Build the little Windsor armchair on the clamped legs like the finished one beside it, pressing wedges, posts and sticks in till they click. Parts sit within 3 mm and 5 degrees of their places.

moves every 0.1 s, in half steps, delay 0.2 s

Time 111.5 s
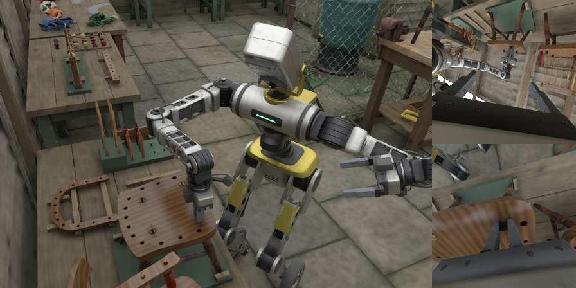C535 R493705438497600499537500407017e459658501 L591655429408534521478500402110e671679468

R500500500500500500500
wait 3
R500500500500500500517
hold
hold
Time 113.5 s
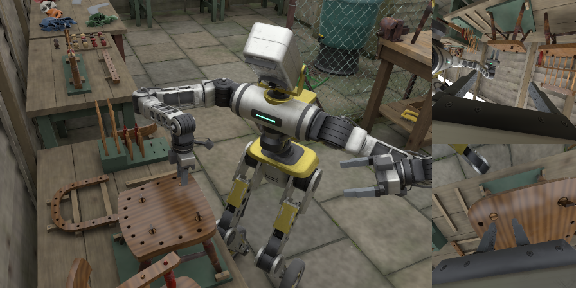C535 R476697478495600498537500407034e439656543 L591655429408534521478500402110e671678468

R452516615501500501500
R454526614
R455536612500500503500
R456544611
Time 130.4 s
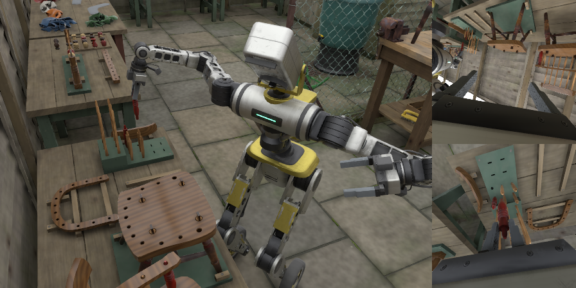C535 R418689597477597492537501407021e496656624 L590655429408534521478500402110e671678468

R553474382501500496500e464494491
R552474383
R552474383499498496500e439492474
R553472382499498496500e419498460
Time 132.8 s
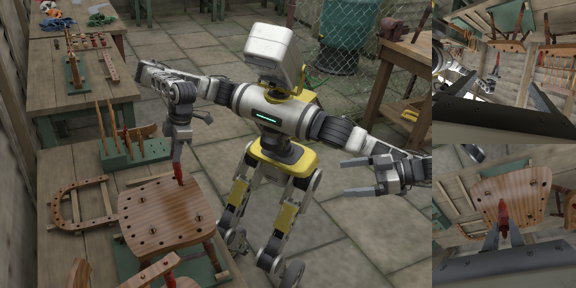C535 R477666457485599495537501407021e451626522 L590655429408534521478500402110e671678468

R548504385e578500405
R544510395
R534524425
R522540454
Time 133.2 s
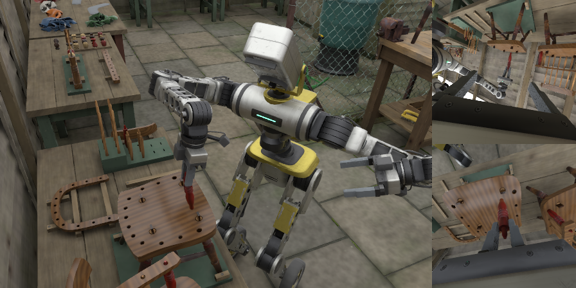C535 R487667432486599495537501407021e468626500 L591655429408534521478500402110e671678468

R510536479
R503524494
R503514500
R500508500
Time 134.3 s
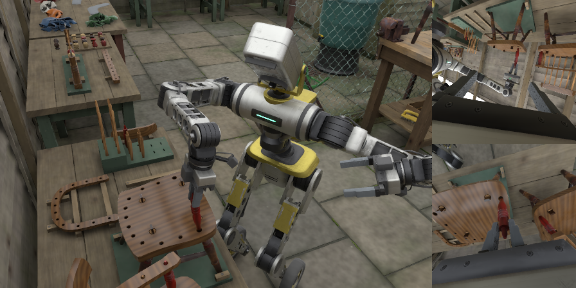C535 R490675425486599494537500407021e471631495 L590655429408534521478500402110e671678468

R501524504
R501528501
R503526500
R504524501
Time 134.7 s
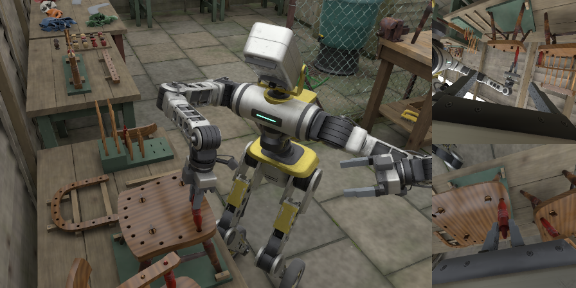C535 R491680426486599494537500407021e470633495 L591655429408534521478500402110e671678468

R503524503
R501526501
R503530500
R501530501503500500500
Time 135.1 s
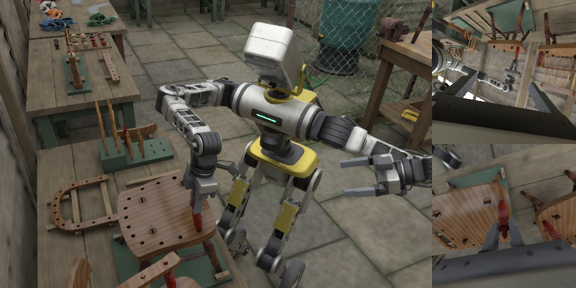C535 R491683426485599493537499407021e469635495 L591655429408534521478500402110e671678468

R501514501
R500498500e506490500
R500494500e506490500
hold
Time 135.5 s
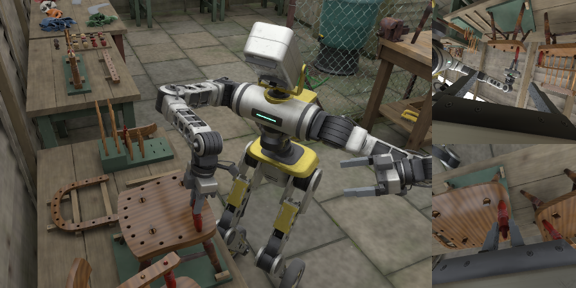C535 R491683426485599493537499407021e469634495 L591655429408534521478500402110e671678468

hold
hold
R500500500500500500500
hold
hold
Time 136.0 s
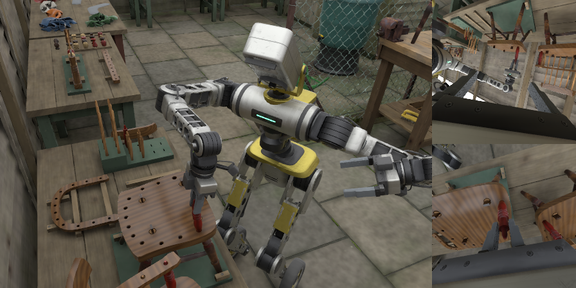C535 R491683426485599494537499407021e469634495 L591655429408534521478500402110e671678468

hold
R501500501500500500518
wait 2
R500500500
R499498499
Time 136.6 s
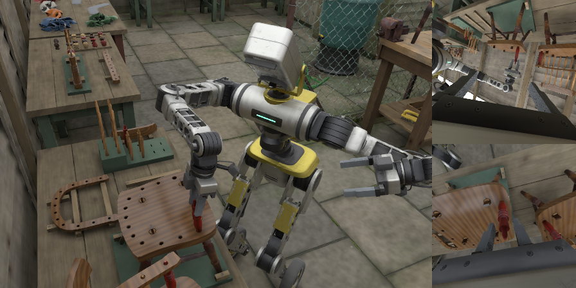C535 R491683426485599494537499407039e469634495 L591655429408534521478500402110e671678468

R497476500
R494448500
R486432514
R477430536
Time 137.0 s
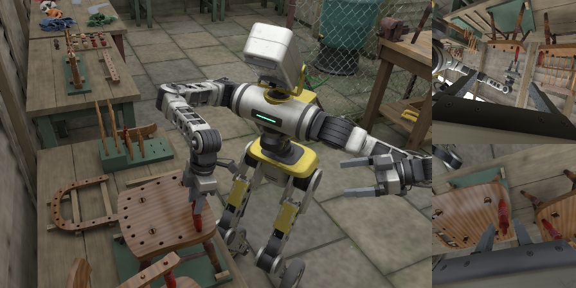C535 R490677426485599494537500407039e470631496 L590655429408534521478500402110e671678468

R463450567
R453480597501500501500e429484582
R448496614501500501500e424492596
R448498617e428500603
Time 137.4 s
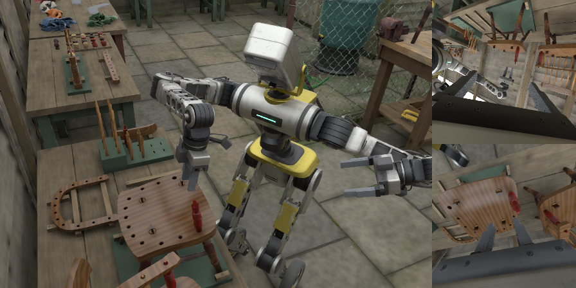C535 R483667440485599494537500407039e461626508 L591655429408534521478500402110e671679468

R451500617501500501500
R449500615500500503500
R449498615
R449498615
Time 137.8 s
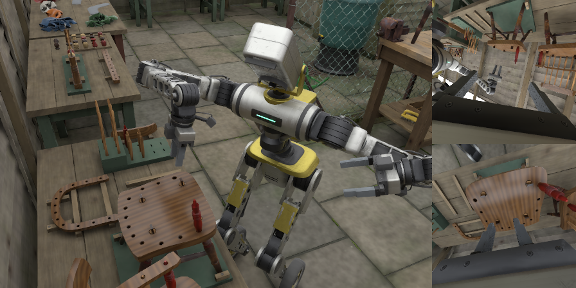C535 R473666466483598493537499407039e447628531 L591655429408534521478500402110e671678468

R449502615
R447508615501500501500
R445516614
R444526610501500501500
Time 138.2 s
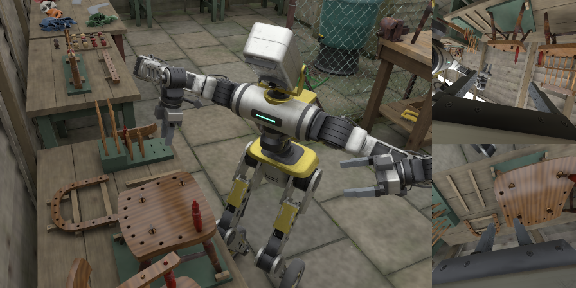C535 R462667492483598492538499407039e442635558 L591655429408534521478500402110e671678468

R442538606501502501500
R439544603500502503500
R441548601
R442550600
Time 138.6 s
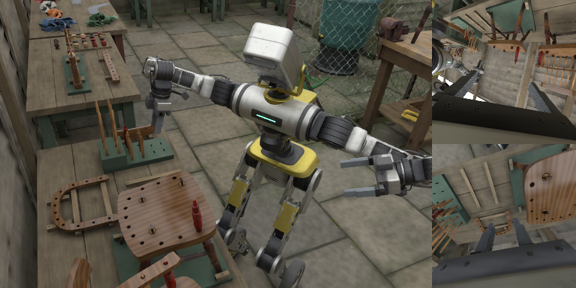C535 R450674516482598492537499407039e447648585 L591655429408534521478500402110e671678468

R441548599500500503500e571564591
R441550599e578556584
R442550597e585530579
R442548600501500501500e585512568
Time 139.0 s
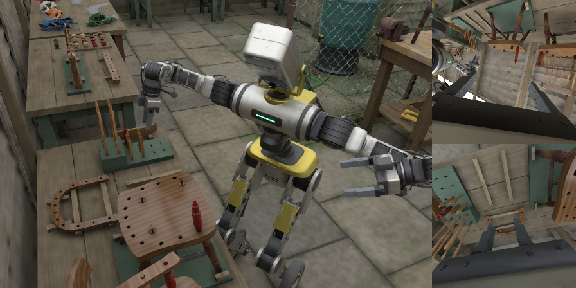C535 R438685538481598491537499407039e463662606 L591655429408534521478500402110e671678468

R442548600501500504500e577514553
R441548599e566514539
R441548599500500503500e551512525
R441550599e546516519
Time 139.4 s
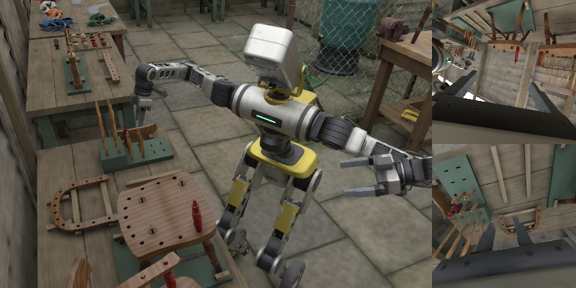C535 R425696560479597492537500407039e480665618 L591655429408534521478500402110e671679468

R441550599500500503500e531514511
R439550597e518508507
R442550597500500503500e507510501
R442548597
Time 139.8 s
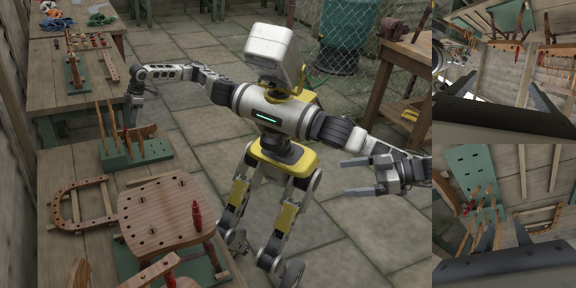C535 R413707583478597491537500407039e488667621 L591655429408534521478500402110e671678468

R443548593
R446546584500500503500
R457544561
R470542540
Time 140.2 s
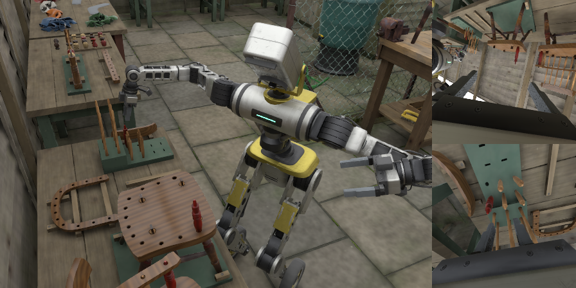C535 R402718604477597491537500407039e486668620 L590655429408534521478500402110e671678468

R482532519
R493522507
R497512500
R499506499e501508499
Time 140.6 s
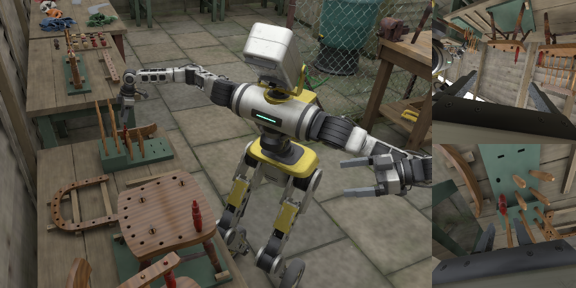C535 R398725610476597491537500407039e483669618 L590655429408534521478500402110e671678468

Re501510499
hold
R499500499
hold
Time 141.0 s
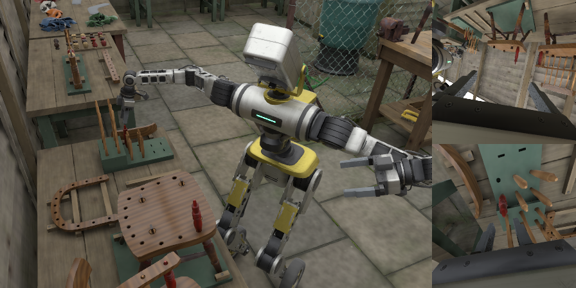C535 R398726610476597491537500407039e483670618 L591655429408534521478500402110e671678468

R500502500
R500518500
R501542499499500501500
R500554497
R499554499
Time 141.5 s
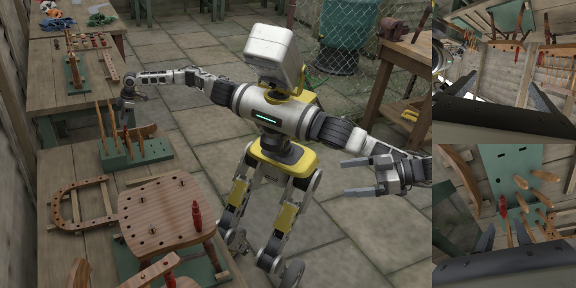C535 R398731610476597490537500407039e483671618 L591655429408534521478500402110e671678468

R499542499499498499500
R501528499
R500516500
R500508500
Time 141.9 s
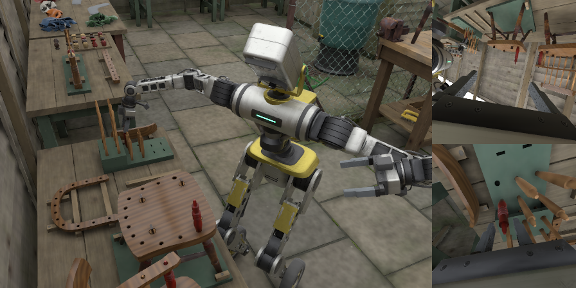C535 R397740610476597489538499407039e481674616 L590655429408534521478500402110e671678468

hold
R500500500
R500500500500500500460
hold
hold
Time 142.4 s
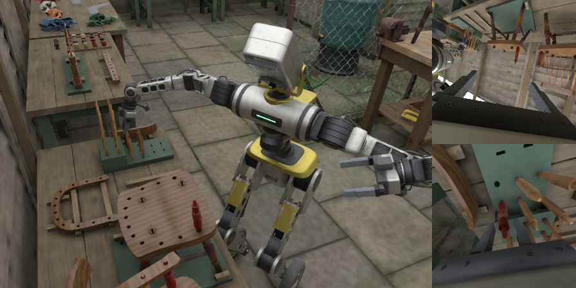C535 R397741610476597489538499407039e481674616 L591655429408534521478500402110e671678468

hold
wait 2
R500474500
R500442500
R503412500
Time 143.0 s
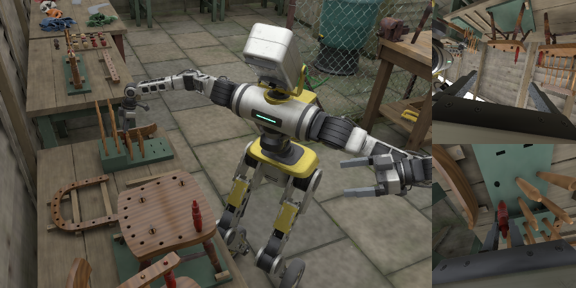C535 R397741610476597489538499407021e482673616 L590655429408534521478500402110e671679468

R500390500e509476508
R500378500e499476504
R503376497
R508380483
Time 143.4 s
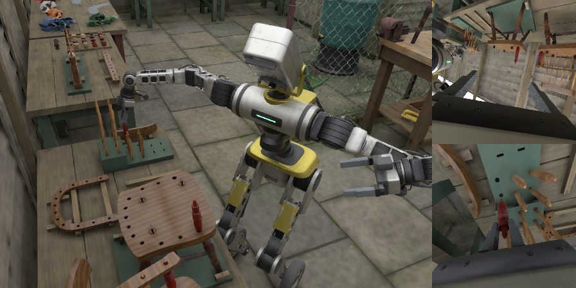C535 R398719610476596489538499407021e483668618 L590655429408534521478500402110e671678468

R518390467501502499500
R536418437
R552446411501500499500e506502503
R562464399500500497500
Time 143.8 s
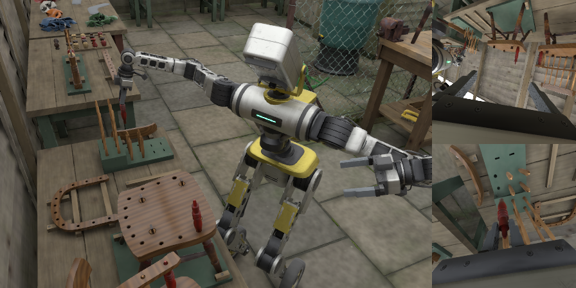C535 R401694605476597491537500407021e482662619 L590655429408534521478500402110e671678468

R563472394499500496500e503488503
R563476394500498494500e494472500
R563476392e489464497
R563478392500500497500e479468490
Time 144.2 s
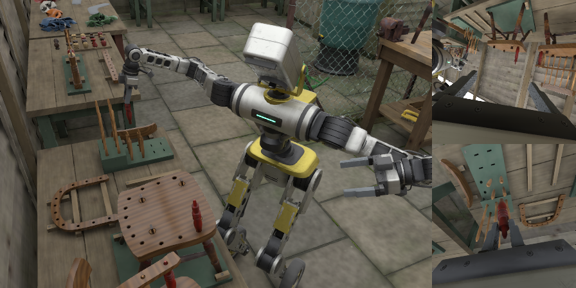C535 R413686582478597492537501407021e483660620 L590655429408534521478500402110e671679468

R565476393500500497500e463472481 Le501496504
R565476393500500494500e451472470
R565478390e437482459
R565476390499500496500e423494442
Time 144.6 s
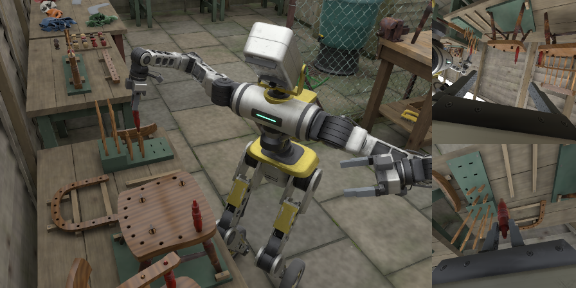C535 R427680559479598493537501407021e476653616 L590655429408534521478500402110e671678468

R565476393500500494500
R565476393
R563476392501500496500
R563476392e423496372
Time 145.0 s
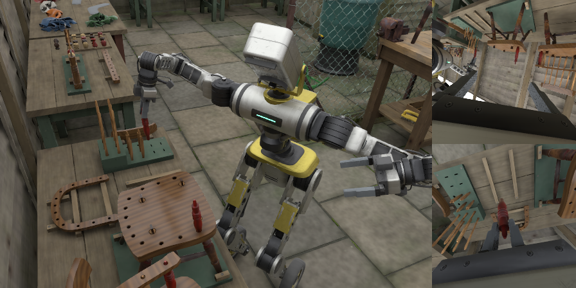C535 R440675535482598494537501407021e457652600 L590655429408534521478500402110e671678468

R562478393499500496500e441478374
R562480393500500497500e458462376
R561486392500500497500e477448377
R555494394e493442393
